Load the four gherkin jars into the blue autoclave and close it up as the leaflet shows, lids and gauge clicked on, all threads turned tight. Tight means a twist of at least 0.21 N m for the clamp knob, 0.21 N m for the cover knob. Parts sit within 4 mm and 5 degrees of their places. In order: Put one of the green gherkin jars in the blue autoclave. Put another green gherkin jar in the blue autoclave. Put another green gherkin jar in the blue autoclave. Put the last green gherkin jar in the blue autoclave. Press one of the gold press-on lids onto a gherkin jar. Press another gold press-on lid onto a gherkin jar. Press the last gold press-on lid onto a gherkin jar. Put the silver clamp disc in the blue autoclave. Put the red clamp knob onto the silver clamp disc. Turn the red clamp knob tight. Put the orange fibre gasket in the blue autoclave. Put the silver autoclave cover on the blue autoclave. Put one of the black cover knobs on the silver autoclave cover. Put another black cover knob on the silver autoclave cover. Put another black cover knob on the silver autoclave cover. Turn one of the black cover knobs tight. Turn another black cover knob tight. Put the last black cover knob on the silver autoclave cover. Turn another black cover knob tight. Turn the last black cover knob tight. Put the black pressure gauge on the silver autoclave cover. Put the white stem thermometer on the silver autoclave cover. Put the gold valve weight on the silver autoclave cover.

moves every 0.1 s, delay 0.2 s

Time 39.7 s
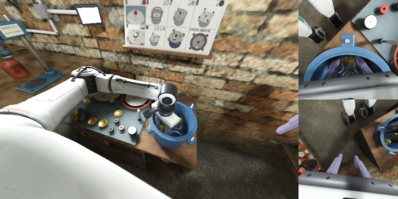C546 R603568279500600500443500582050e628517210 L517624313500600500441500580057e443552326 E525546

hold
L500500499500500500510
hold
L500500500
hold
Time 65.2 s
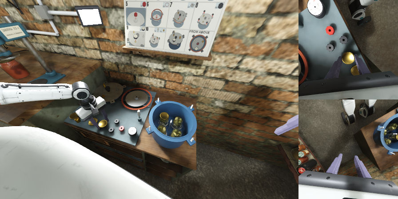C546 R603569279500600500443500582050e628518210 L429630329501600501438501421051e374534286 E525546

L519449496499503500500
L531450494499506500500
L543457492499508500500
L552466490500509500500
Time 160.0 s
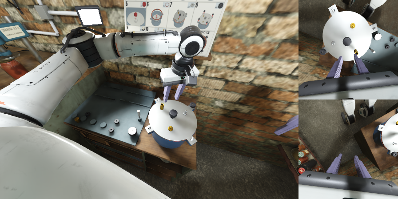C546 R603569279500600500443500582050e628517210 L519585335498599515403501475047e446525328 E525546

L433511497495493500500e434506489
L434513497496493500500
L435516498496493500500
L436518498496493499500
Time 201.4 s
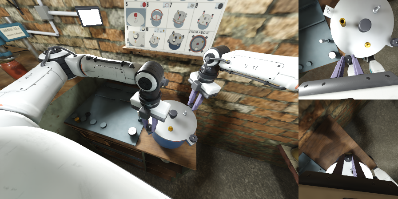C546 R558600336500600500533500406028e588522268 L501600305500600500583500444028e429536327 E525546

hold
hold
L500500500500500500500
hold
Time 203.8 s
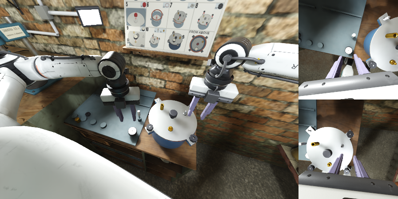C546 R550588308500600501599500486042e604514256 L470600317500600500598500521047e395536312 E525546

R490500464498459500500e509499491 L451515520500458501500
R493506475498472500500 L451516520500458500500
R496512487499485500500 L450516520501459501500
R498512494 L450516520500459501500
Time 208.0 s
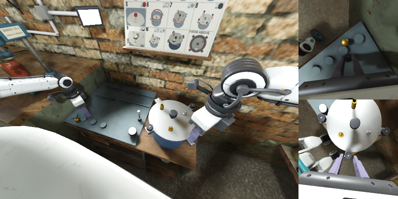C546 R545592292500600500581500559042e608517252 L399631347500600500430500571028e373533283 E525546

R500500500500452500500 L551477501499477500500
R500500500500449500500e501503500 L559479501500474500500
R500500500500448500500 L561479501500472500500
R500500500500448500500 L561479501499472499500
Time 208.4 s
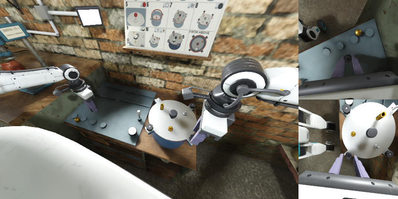C546 R545592292500600500527500596042e609519252 L419620348500600500411500546028e376535289 E525546

R500501500500448500500 L560479501499472499500e523502533
R500500500500447500500 L560479500500472499500e527498534
R501500500500447500500 L561478501500472500500
R501500500500448500500 L561479500499472500500
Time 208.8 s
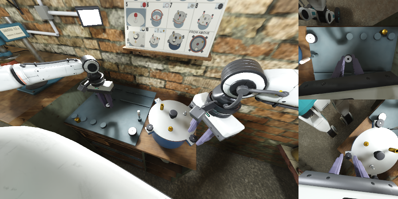C546 R545592292500600500451500587042e609521252 L445611348500600500400500506028e386536303 E525546

R500500500500448500500e499501501 L561479501500471499500
R500500500500447500500 L560479501500471499500
R500500500500447500500 L560479501500472499500
R500500500500448500500 L560479501500472500500
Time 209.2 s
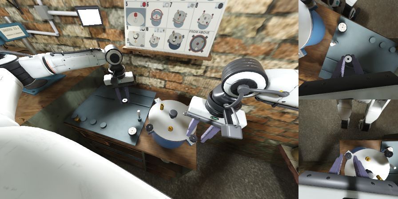C546 R545592292500600500403500526042e609523253 L471602349500600500406500465028e403535318 E525546

R500500500500451500500 L560478501500472500500
R500500500500456500500 L560479501500472499500e554489516
R500500500500466500500 L556482501501474499500e551489511
R500500500500478500500 L548487501501478499500e543491506
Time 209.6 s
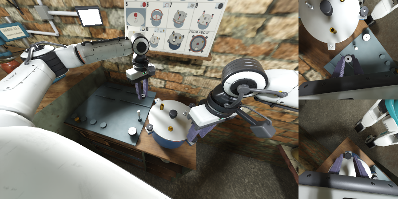C546 R545592292500600500411500455042e609525253 L498593349500600499429499430028e427532327 E525546

R500500500500487500500 L534496500501485499500
R500500500500493500500 L517507500500492499500
L506512501500496500500
L502509501500499500500
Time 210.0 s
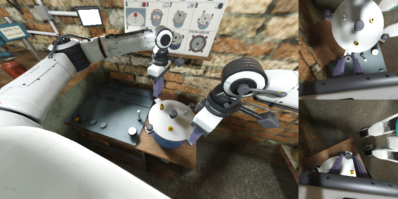C546 R545592292500600500424499435042e609526253 L513590349500600500448500415028e441530329 E525546

L500504500
hold
hold
L500500500
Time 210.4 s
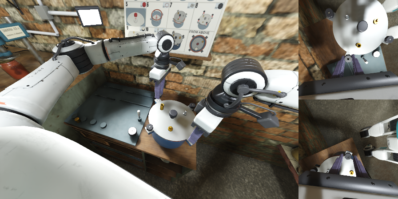C546 R545592292500600500424500435042e609526253 L513593349500600500449500414028e441531329 E525546

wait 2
R500501501
R500503501501499499500 L500501499
R499505501 L499502499
R499506501500500500500 L499502499
R500506501 L499502499
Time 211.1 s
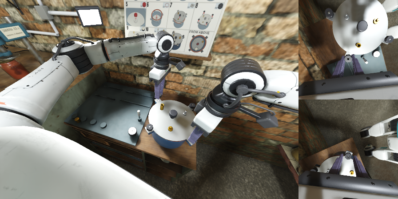C546 R545593292501600501424501435042e609526253 L513593349500600500449500414028e441531329 E525546

R500506500 L500503500
R500506500 L500504500
R500506500 L500504500
R500505500 L500503500
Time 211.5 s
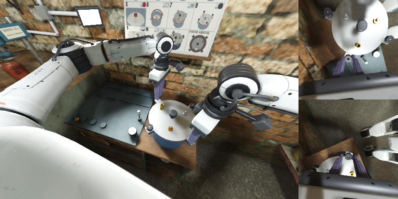C546 R545596292500600500424500435042e609528253 L513594349500600500449500414028e441532329 E525546

R500505500 L500504500
R500505500 L500504500
L500505500
R500501500 L500505500
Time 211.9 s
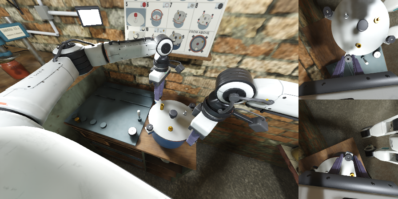C546 R545598292500600500424500435042e609529254 L513596349500600500449500414028e441533329 E525546

L500506500
L500505500
L500504500
hold
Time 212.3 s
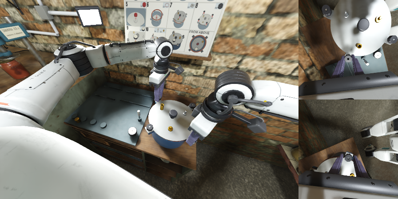C546 R545599292500600500424500435042e609529254 L513598349500600500449500414028e441534329 E525546

hold
R500500500500500500474
hold
hold
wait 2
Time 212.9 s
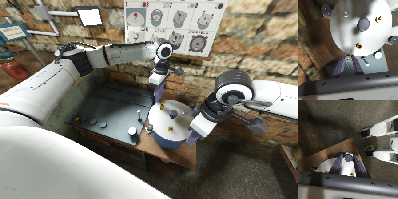C546 R545599292500600500424500435033e609529254 L513599349500600500449500414028e441534329 E525546

hold
R500500500500509500500 L499501501501508500500
R500500500500531500500e501496499 L499501501501529500500
R500500500500550500500 L500502501501547500500
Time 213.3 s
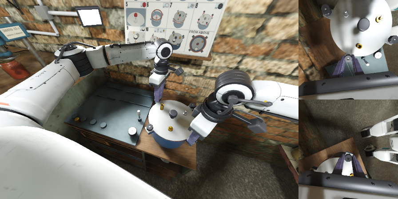C546 R545598292500600500423500436029e609529254 L513599349500600500447500415028e441534329 E525546

R500500500500557500500 L500502501501554500500e499498500
R500500500500558500500 L499502501501555500500
R500500500500558500500 L499502500501554500500
R500500500501558500500 L499502500501554499500
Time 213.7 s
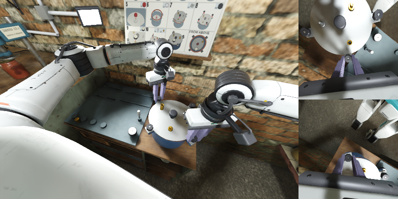C546 R545599292500600500400500503029e609528254 L513599349500600500406500467028e441534329 E525546

R500500500501558500500 L499502500501555499500e498498501
R499500500500558500500e500496500 L499502500501555499500
R499500501500558501500 L499502500501555499500
R499500501501558500500 L499502500500555500500
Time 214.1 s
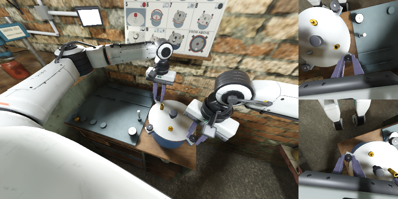C546 R545599292501600500447500585029e609527254 L513599349500600500416500554028e441533329 E525546

R499500501501558500500 L499502500500555500500
R499500501501558501500e500496499 L499502500500555500500
R499500501501558501500 L499502501500555500500
R499500501501558500500 L499502501500554500500e498499500
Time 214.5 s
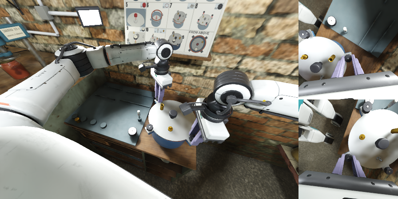C546 R545599292501600500520500598029e609527254 L513599349500600500472500596027e441534329 E525546

R499500501501558500500 L499502501501554500500
R499500501501558500500 L499502501501555500500
R499500502501558500500 L499502501500555500500e498499500
R499500502501558500500 L499502501500555500500
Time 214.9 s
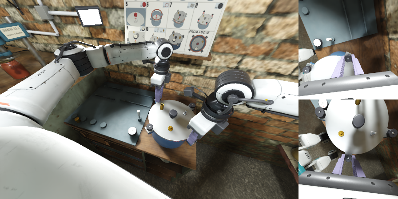C546 R545598292500600500592500539029e609525253 L513599349500600500559500581027e441534329 E525546

R500500502501558500500e499494500 L499502501501555499500
R500500502501558500500 L499502501501555499500
R500500502501558499500 L499502501501554500500
R500500502501558499500 L499502501501554500500
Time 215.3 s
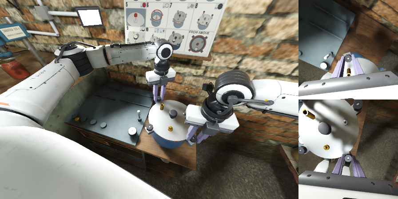C546 R545599292500600500589500455029e609523253 L513599349500600500599500512027e441534329 E525546

R500500501501558500500 L499502501500555499500e498498501
R500500501501558500500 L499502501500555499500
R500500501500558500500e500493499 L499502501501555499500
R500500501501549500510 L499502501500546499511
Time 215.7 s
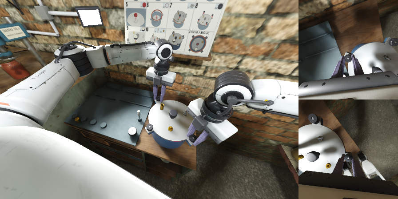C546 R545599292500600500533500406029e608523254 L513599349500600500583500444027e441533329 E525546

R500500501501527500500 L499502501500525500500
hold
R500500501500501500500 L500502501500501499500
hold
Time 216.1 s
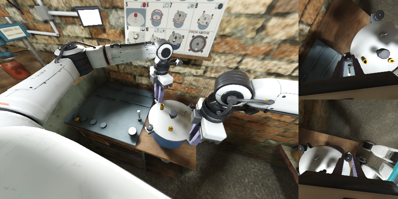C546 R545599292500600500478500403039e608521253 L513599349500600500544500410038e441534329 E525546

L500499500
R500500500500491500500 L500499500500491500500
R500501500500470500500 L500500500500470500500
R500501500500452500500 L500500500500452500500e501498501
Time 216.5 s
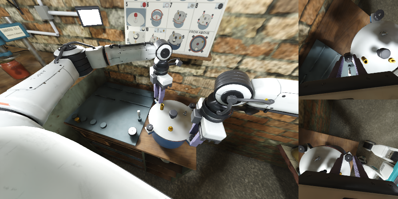C546 R545599292500600500479500402039e608521253 L513599349501600500545500411038e440534329 E525546

R501500500500445500500 L500500500500445500500
R501500500500443500500 L500500500499444500500
R500500500500443500500 L500500500499443500500
R499500500500444499500 L500500500500443500500e501498501
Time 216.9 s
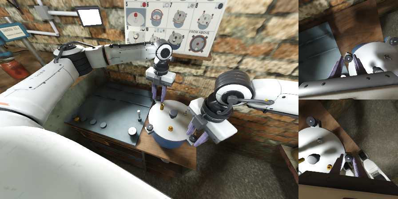C546 R545599292500600500547500412039e609522253 L513599349501600500592500461038e440533329 E525546

R500500500500444499500e499500501 L500500500500444500500
R500500499500443500500 L500500500500444500500
R500500500500444500500 L500500500499444500500
R500500500500444500500 L500500500499444500500
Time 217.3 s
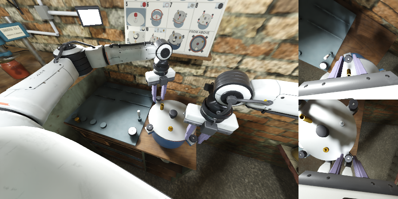C546 R545599292500600501599500488039e609524253 L513599349501600500585499552038e440534329 E525546

R500500500499444500500 L500500500500443500500e501498501
R500500500499444500500 L500500500500443500500
R500500500500443500500e500500500 L500500500499444500500
R500500500500443500500 L500500500499444500500
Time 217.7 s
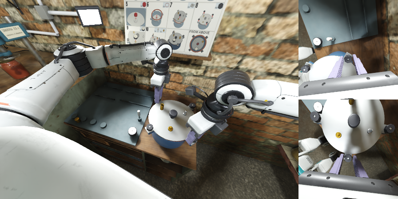C546 R545599292500600500576500566039e609526253 L513599349501600501517499599038e440533329 E525546

R500500500500444500500 L500500500500444500500
R500500500500444500500 L500500500500444500500e501499501
R500500500500444500500 L500500500499443500500
R500500500500444500500 L500500500499443500500
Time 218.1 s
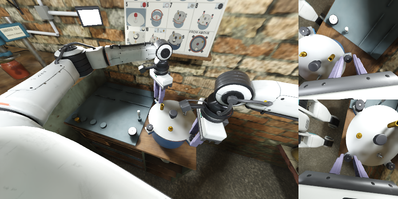C546 R545599292500600501501499600039e609526253 L513599349500600501438500578038e440534329 E525546

R500500500500443499500e499499501 L500500500500444500500e500499500
R500500500500443499500 L500500500500444500500
R500500500500444500500 L500500500500444500500
R500501500499444500500 L500501500499444500500e499500500
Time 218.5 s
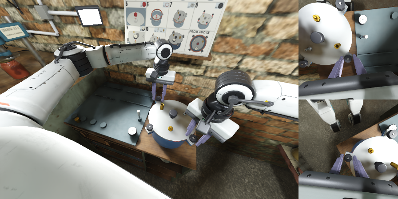C546 R545599292500600501425500567039e609527253 L513599349500600500400500505038e441534329 E525546

R500500500499444499500 L501500500499443499500
R500500500500444499500 L500499500500443500500
R500500500500443500500e500500500 L499500500500444500500
R500500500500452500477 L500500500500453500477
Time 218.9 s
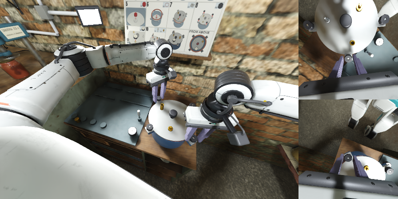C546 R545599292501600500400501499039e609528254 L513599349500600500423500436038e441534329 E525546

R500500500500474500500 L500500500500474500500
hold
hold
hold
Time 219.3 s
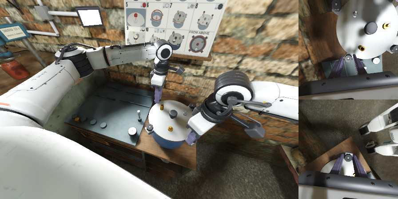C546 R545599292500600500415500447029e609529253 L513599349500600500467500406038e441535329 E525546

hold
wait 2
R500500500500523500500 L500500500500523500500
R500500500500547500500 L500500500500547500500e499498500
R500500500500556500500 L500501500500556500500
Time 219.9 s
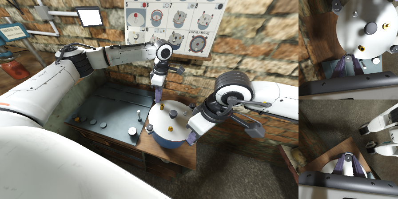C546 R545599292500600500413500451029e609529253 L513599349500600500463500407027e441535329 E525546

R500500500500556500500e500497500 L500501500500556500500
R500500500500556500500 L500501500500556500500
R500500500501556500500 L500501500500556500500
R499500500501557500500 L500501500500557500500e499498500
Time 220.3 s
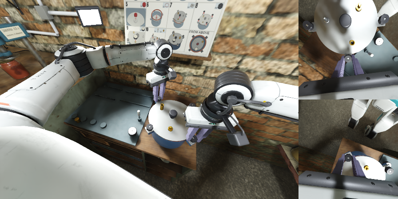C546 R545599292501600500405501530029e609528254 L513599349500600500407500464027e441534329 E525546

R499500500500557501500e499496500 L499501499501557500500
R499500500500556501500 L499501499501556500500
R499500500501556501500 L499501500500556500500
R499500501501557500500 L499501500500557500500
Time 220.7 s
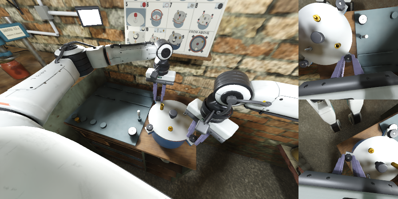C546 R545599292501600500460500592028e609526253 L513599349500600500411500546027e441534329 E525546

R499500501501557500500 L498501500501557500500e497499500
R499500501501556500500 L498501500500556500500
R499500501501556500500e499494500 L498501500500556500500
R499500501501557500500 L498501501501556500500
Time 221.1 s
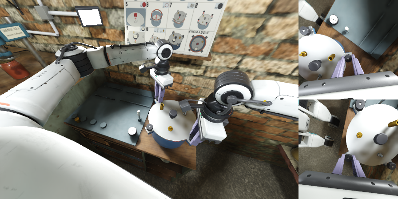C546 R545599292501600500542500591028e609526254 L513599349500600500476500597027e441534329 E525546

R499500502501557500500 L498501501501556500500e497498500
R499500502501556500500 L498501501500556499500
R499500502501556500500 L498501501500557499500
R500500502501557500500 L498501502501557499500
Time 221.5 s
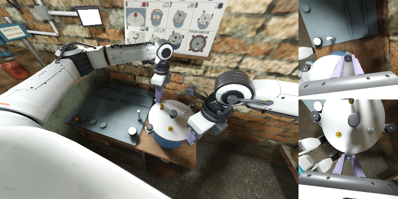C546 R545599292500600499596500529028e609524254 L513599349500600500556500583027e441534329 E525546

R500500502501557500500 L498501502501556499500e497497501
R500500502501556500500 L498501502501556499500
R500500502501556499500 L499501502501556499500
R500500502501557499500 L499501502501556499500
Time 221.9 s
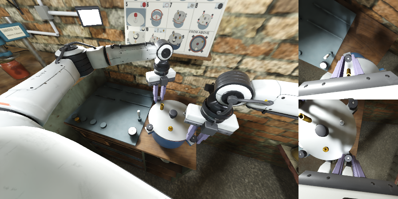C546 R545599292500600500585500447028e609524253 L513599348500600500599500512027e441533329 E525546

R500500502501557500500e500494499 L499501502501556499500
R500500501501556500500 L500501502500556499500
R500500501501552500511 L500501502500553499511e498498500
R500500501501533500500 L500501502500533499500
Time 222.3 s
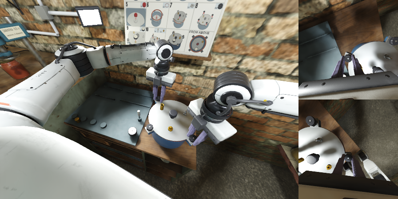C546 R545599292501600500517500401028e608522254 L513599349499600500575500434027e441534329 E525546

R500500501501512500500 L500501502500512499500
hold
R501500500500496500500 L500500500500496499500
R501500500500476500500 L500499500500476500500
